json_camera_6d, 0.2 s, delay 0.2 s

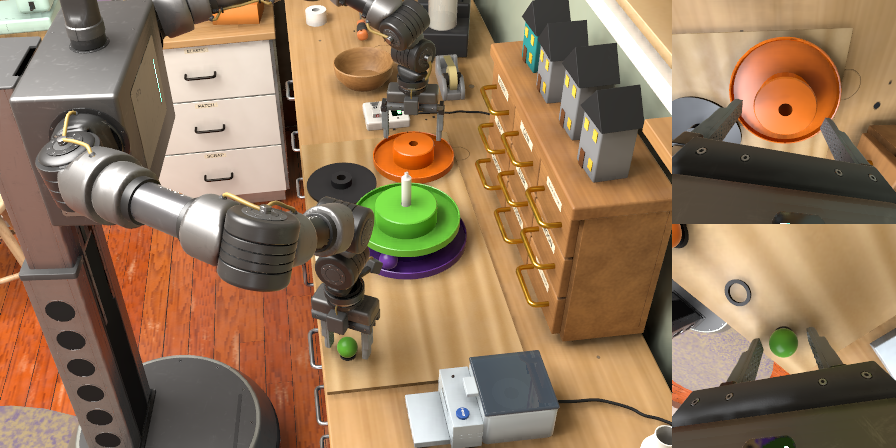R 21 219 1485, 5 76 64, 91 23 -35, 62. L 176 -209 1899, 5 76 64, 98 7 -16, 110. Base. Camera 2020, -5 -76 -65
{"right": {"position": [0.021, 0.219, 1.485], "rotation": [0.413, -0.603, 0.682, 0.909, 0.230, -0.347], "gripper": 0.062}, "left": {"position": [0.176, -0.209, 1.899], "rotation": [0.165, -0.643, 0.748, 0.985, 0.066, -0.161], "gripper": 0.110}, "base": [0.000, 0.000, 0.000]}

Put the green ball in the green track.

{"right": {"position": [0.021, 0.222, 1.488], "rotation": [0.413, -0.602, 0.683, 0.909, 0.231, -0.346], "gripper": 0.033}, "left": {"position": [0.176, -0.209, 1.899], "rotation": [0.165, -0.643, 0.748, 0.985, 0.066, -0.161], "gripper": 0.110}, "base": [0.000, 0.000, 0.000]}
